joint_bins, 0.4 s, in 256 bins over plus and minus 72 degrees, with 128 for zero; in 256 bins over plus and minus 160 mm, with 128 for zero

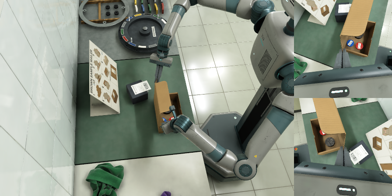R joints 77 46 -99 102 81 -43 -9, 635 -142 1003, 22 47 -86, 91 -41 1, 2. L joints 40 38 -43 104 65 -76 -20, 631 157 1004, 23 -46 -86, -90 -44 -1, 2. Torso joints 890. Base. Camera 801 846 2399, -6 -53 -85, -99 11 0

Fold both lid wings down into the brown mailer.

108 124 150 146 82 97 197 1 120 121 129 146 92 116 183 0 128 128 128 128
